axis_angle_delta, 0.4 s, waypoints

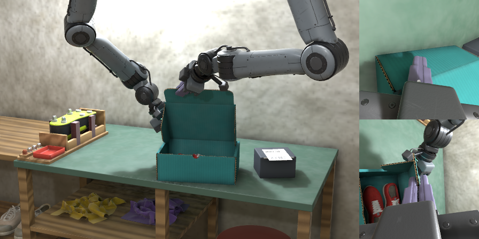R 271 98 296, 47 68 -56, 65 16 74, 6. L 410 159 80, 14 -55 -82, 18 -80 57, 0. Base. Camera -1396 -601 669, 89 38 -25, 39 -92 0

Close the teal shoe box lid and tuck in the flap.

right position: -0.8 -0.3 -1.7; rotation: 0.24 -0.97 -0.01 17.0; gripper: 0.0
left position: -0.1 0.0 0.0; rotation: 0.90 -0.40 -0.18 0.1
base: 0.0 0.0 0.0
